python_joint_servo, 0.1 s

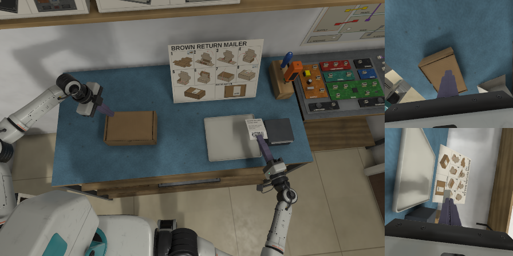R joints -41 53 39 86 -23 41 -8, 449 -571 129, 96 27 -8, 8 1 100, 0. L joints 101 20 -103 65 -65 77 -63, 576 73 144, 0 -26 -97, 97 -23 6, 0. Torso joints 377. Base. Camera 122 -264 1141, 35 -2 -94, -3 -100 1
right.servo_j([-0.722, 0.924, 0.682, 1.507, -0.401, 0.724, -0.142])
right.gripper.move(0.000)
left.servo_j([1.769, 0.352, -1.794, 1.127, -1.140, 1.335, -1.093])
left.gripper.move(0.000)
torso.move(0.377)
base.move(0.000, 0.000, 0.000)

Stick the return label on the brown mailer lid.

right.servo_j([-0.739, 0.877, 0.626, 1.721, -0.438, 0.537, -0.136])
left.servo_j([1.769, 0.352, -1.794, 1.128, -1.141, 1.334, -1.093])
left.gripper.move(0.001)
